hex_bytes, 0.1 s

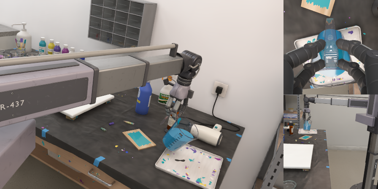R 224 499 1012, -4 100 4, 60 -1 80, 13, tips 19 -14 145, 18 15 146, -18 18 146, -18 -17 146. Camera 691, 6 39 92, 99 -16 0

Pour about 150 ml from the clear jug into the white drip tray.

7D88017E57FA89380DFFF800800800800800800800800800800800800
